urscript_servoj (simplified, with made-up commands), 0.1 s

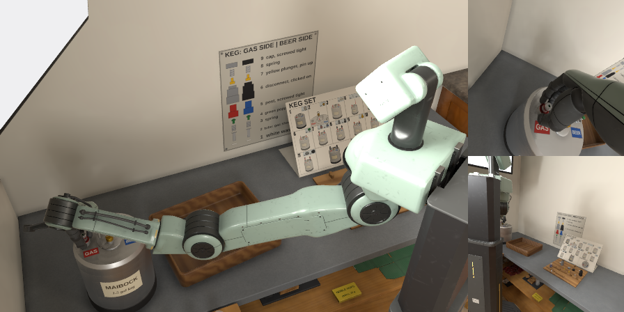R joints -40 66 44 -38 -104 75, 733 383 1027, 0 0 -100, 69 -73 0, 23, tips 18 34 148, 31 76 150, 8 75 149, -13 52 68. Torso joints 590. Base. Camera -234 819 2115, 51 -58 -64, -76 -64 -3
servoj([-0.6914, 1.1502, 0.7756, -0.6680, -1.8155, 1.3027])
rq_move(205)
set_thumb([0.018, 0.034, 0.148])
set_index([0.031, 0.076, 0.150])
set_middle([0.008, 0.075, 0.149])
set_ring([-0.013, 0.052, 0.068])
set_torso([0.590])
set_base([0.000, 0.000, 0.0000])

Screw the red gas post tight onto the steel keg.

servoj([-0.6819, 1.0717, 0.9431, -0.6426, -1.7869, 1.1152])
rq_move(190)
set_thumb([0.019, 0.031, 0.148])
set_index([0.031, 0.079, 0.150])
set_middle([0.008, 0.079, 0.149])
set_ring([-0.013, 0.051, 0.068])
